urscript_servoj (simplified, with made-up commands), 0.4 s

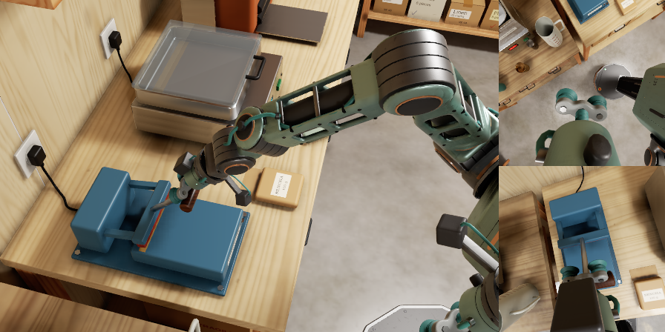R joints 144 -3 -32 110 -6 -4 28, 566 -493 211, 44 -42 -79, -70 -71 -1, 40. L joints 157 11 66 84 65 -65 83, 446 21 479, 10 -25 -96, -99 0 -10, 40. Torso joints 715. Camera 755 100 1045, -32 -54 -78, -86 50 1
right: servoj([2.5067, -0.0585, -0.5601, 1.9184, -0.0971, -0.0701, 0.4945])
right: rq_move(0)
left: servoj([2.7373, 0.1849, 1.1513, 1.4622, 1.1366, -1.1289, 1.4462])
left: rq_move(0)
set_torso([0.715])

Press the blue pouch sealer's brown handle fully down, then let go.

right: servoj([2.4465, -0.0801, -0.5168, 2.0141, -0.0656, 0.0782, 0.5465])
left: servoj([2.7377, 0.1842, 1.1501, 1.4603, 1.1364, -1.1300, 1.4449])
